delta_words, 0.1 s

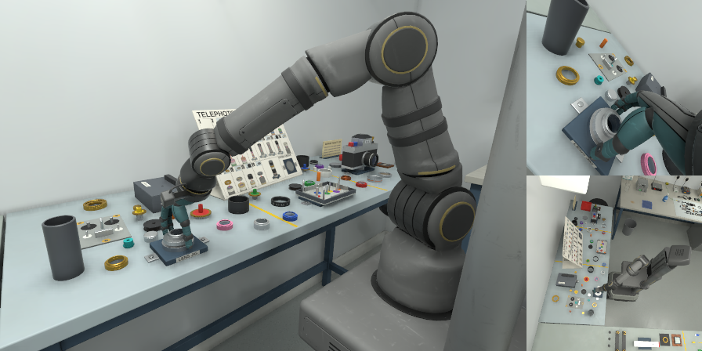R -172 282 530, 1 100 -1, -71 1 70, 69, tips 13 -2 105, 21 80 105, 6 80 105. Base. Camera 314, 0 27 96, 100 -2 0

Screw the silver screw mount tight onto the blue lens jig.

R left 1 up 1 away 1 ccw 25 tipleft 1 open 1t500500500i499500500m500500500 B500500500
